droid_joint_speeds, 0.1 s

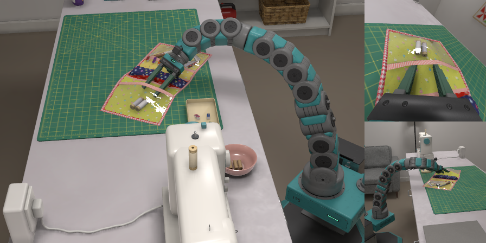R joints 67 8 5 14 46 25 92, 458 -519 928, 86 -12 -49, 5 -95 31, 41. Torso joints 214. Camera 1549 587 1975, -59 -52 -61, -65 76 -2

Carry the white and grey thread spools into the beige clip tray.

[0.00, -0.09, -0.08, 0.12, 0.01, -0.17, 0.30, 0.48, 0.000]
